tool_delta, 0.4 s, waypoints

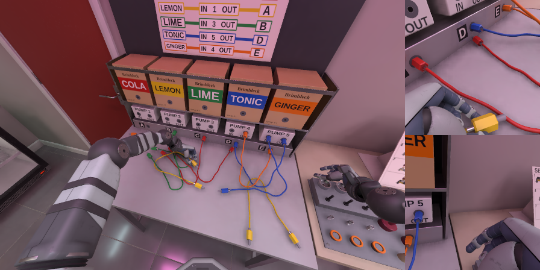R 412 458 273, -37 77 52, 82 1 57, 17, tips 13 19 105, 13 59 105, 6 36 62, -8 34 56. L -48 630 433, 31 80 -52, -64 -23 -73, 6, tips 10 -26 104, 13 -51 105, 5 -37 55, -8 -34 50. Base. Head 0 45. Camera 649, 0 71 71, 100 0 0

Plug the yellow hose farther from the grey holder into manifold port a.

R500500500500500500499t500500500i500500500m500500499r500500500 L500499499500500500494t503485496i502514495m500499498r500498497 B500500500
